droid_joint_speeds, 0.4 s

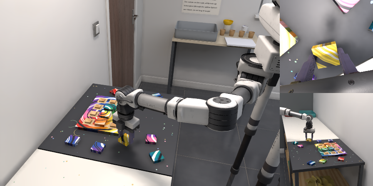R joints -70 98 100 97 83 79 88, 732 198 54, 0 0 -100, -91 41 0, 49. Torso joints 639. Base. Camera 529 919 749, 17 -83 -52, -98 -22 3

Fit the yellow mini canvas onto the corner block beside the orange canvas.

[0.32, 0.11, 0.01, -0.19, -0.15, 0.01, -1.87, 0.57, 0.000, 0.000, 0.000, 0.000]
